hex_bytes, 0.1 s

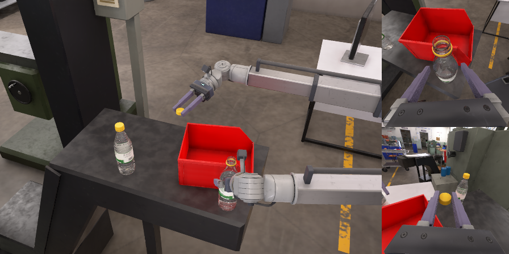R -39 708 976, -67 28 -69, -72 0 70, 31. L 123 804 733, -10 68 72, 99 0 13, 80. Camera 936, 0 63 78, 100 0 0

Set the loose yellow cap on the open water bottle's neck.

7FB7FC7FF800800800B0B7FC7FC82580B7E080B012
